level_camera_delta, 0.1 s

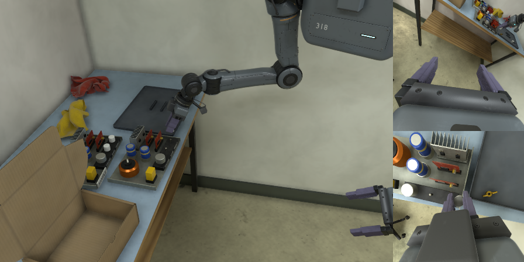R -138 845 1162, -46 89 -5, -11 0 99, 23. L 395 768 638, -81 52 28, 15 -29 95, 94. Base. Camera 921, -2 60 80, 100 4 0

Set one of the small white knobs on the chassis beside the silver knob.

R490499450500490500478 L500500500 B500500500
